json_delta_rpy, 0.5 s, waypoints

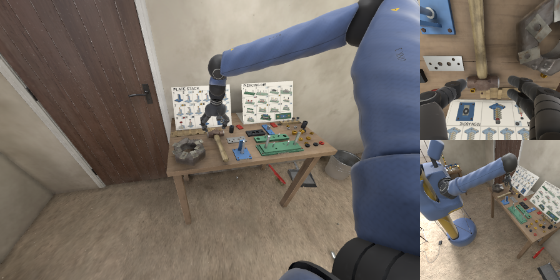R 823 -218 923, 25 -2 -97, 12 99 2, 85, tips 0 -60 177, 15 46 178, -15 48 178. Base. Head -14 38. Camera 140 -26 1383, 76 -19 -62, -24 -97 0

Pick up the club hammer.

{"arm": {"position": {"x": 16.0, "y": -43.3, "z": -2.0}, "rotation": {"roll": -1.3, "pitch": -8.2, "yaw": 34.9}, "grip": 0.36, "thumb": {"thumb_x": 0.0, "thumb_y": 21.1, "thumb_z": -0.3}, "index": {"index_x": 0.0, "index_y": -8.5, "index_z": 0.0}, "middle": {"middle_x": 0.0, "middle_y": -10.8, "middle_z": 0.0}}}
